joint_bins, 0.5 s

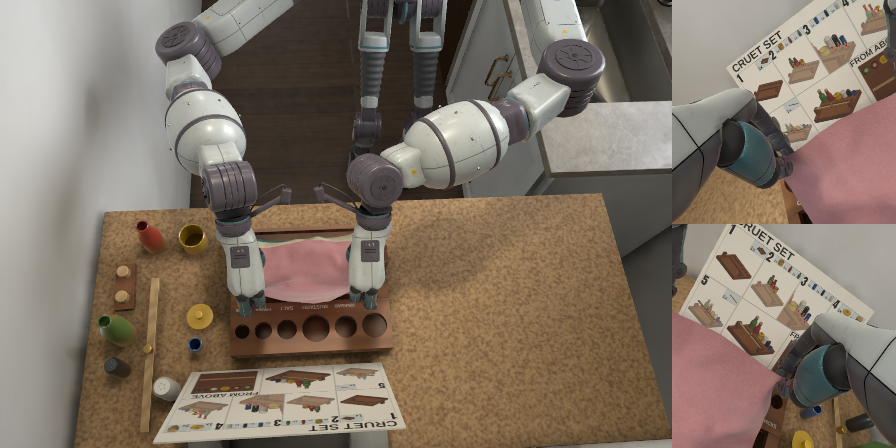R joints 97 54 -54 83 61 -67 21, 904 -423 169, 10 2 -100, 99 4 10, 0, tips 19 57 151, 30 72 154, 6 73 153. L joints 125 2 -96 68 58 -73 74, 900 -213 176, 10 0 -99, -99 -2 -10, 0, tips 21 -51 152, 30 -69 154, 6 -68 153. Torso joints 437. Base. Camera 1215 -303 1214, -40 4 -91, 3 100 3

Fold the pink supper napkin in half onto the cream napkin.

119 130 128 131 125 136 131 1 128 128 128 128 128 128 128 128 128 123 129 122 133 123 132 136 0 128 128 128 128 128 128 128 128 128 128 128 128 128
